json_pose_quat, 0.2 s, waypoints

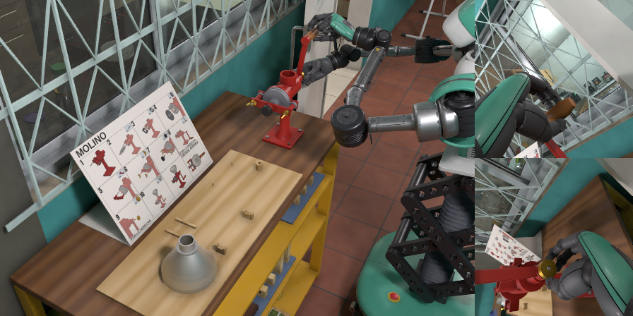R 581 40 184, 1 100 -2, 90 -1 -44, 16, tips 10 30 124, 25 65 126, 5 57 123, -10 43 56, -22 42 51. L 562 8 339, 85 14 -51, -52 3 -85, 22, tips 16 -27 124, 24 -64 125, 5 -64 125, -10 -43 56, -22 -42 51. Base. Camera 17 1468 1024, 39 -68 -62, -87 -50 0
{"right": {"position": [0.581, 0.040, 0.184], "rotation": [0.593, -0.605, -0.376, -0.375], "gripper": 0.016, "thumb": [0.010, 0.030, 0.124], "index": [0.025, 0.065, 0.126], "middle": [0.005, 0.057, 0.123], "ring": [-0.010, 0.043, 0.056], "little": [-0.022, 0.042, 0.051]}, "left": {"position": [0.562, 0.008, 0.339], "rotation": [0.394, -0.630, 0.600, -0.298], "gripper": 0.022, "thumb": [0.016, -0.027, 0.124], "index": [0.024, -0.064, 0.125], "middle": [0.005, -0.064, 0.125], "ring": [-0.010, -0.043, 0.056], "little": [-0.022, -0.042, 0.051]}, "base": [0.000, 0.000, 0.000]}

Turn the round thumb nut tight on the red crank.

{"right": {"position": [0.583, 0.040, 0.189], "rotation": [0.616, -0.626, -0.338, -0.339], "gripper": 0.000, "thumb": [0.029, 0.070, 0.103], "index": [0.020, 0.038, 0.113], "middle": [0.005, 0.047, 0.118]}, "left": {"position": [0.561, 0.008, 0.339], "rotation": [0.393, -0.630, 0.601, -0.297], "gripper": 0.007, "thumb": [0.017, -0.056, 0.113], "index": [0.021, -0.048, 0.120], "middle": [0.005, -0.050, 0.119], "ring": [-0.011, -0.042, 0.056], "little": [-0.021, -0.041, 0.052]}, "base": [0.000, 0.000, -0.001]}
